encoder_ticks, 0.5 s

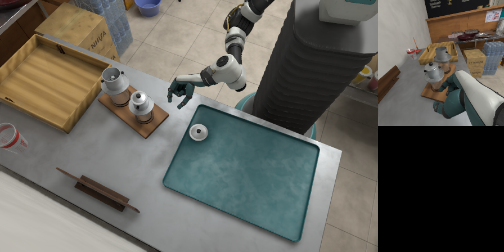R joints -1 33 104 -22 -88 136, 420 -536 140, 63 -32 -71, -45 -90 1, 15, tips 15 26 125, 16 68 126, 6 44 74, -10 40 66, -22 39 60. Torso joints 379. Base. Camera 902 -380 943, -44 -10 -89, -21 98 0
2038,2420,3232,1799,1044,3590,15,15,26,125,16,68,126,6,44,74,-10,40,66,-22,39,60,379,0,0,2048

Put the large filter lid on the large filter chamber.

1985,2245,3227,1667,1207,3498,15,15,26,125,15,68,126,6,44,74,-10,40,66,-21,39,60,379,0,0,2048
